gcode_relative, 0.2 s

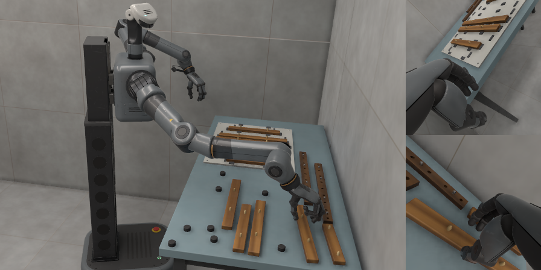R 580 -711 45, 3 -1 -100, 97 -23 3, 39, tips 16 19 123, 26 75 125, 6 75 124, -13 41 67. L 380 402 109, -1 0 -100, -71 71 0, 40, tips 17 -18 124, 26 -75 124, 6 -75 125, -13 -40 66. Base. Camera 20 -1840 814, 17 91 -38, 99 -16 4

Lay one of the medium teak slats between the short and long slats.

T1 G91 G1 X0.0 Y0.6 Z-11.6 A0.0 B0.0 C-0.5 S39.2
T2 G91 G1 X0.0 Y0.0 Z0.0 A0.0 B0.0 C0.0 S39.7
